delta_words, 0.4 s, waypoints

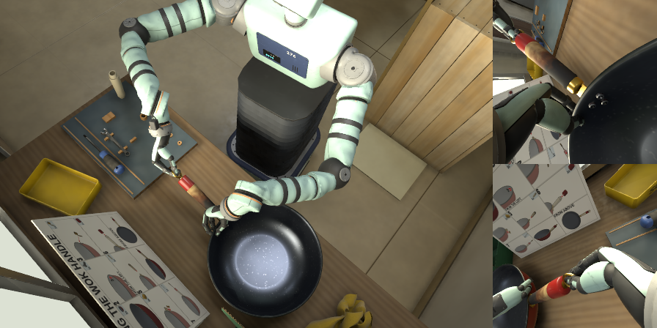R -143 920 415, 70 35 -63, -64 69 -33, 0, tips 13 42 102, 18 44 106, 4 37 101. L -26 987 262, -3 84 -54, 86 -26 -44, 0, tips 12 -34 103, 17 -43 105, 3 -44 104. Base. Camera 1070, 6 90 44, 100 -6 0

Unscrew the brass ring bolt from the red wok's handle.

R up 1 away 1 tipnear 10 ccw 5 tipleft 9 open 1t508538466i495465474m500492495 L right 1 up 1 tipaway 0 open 1t508459467i498529478m501516490 B499499501
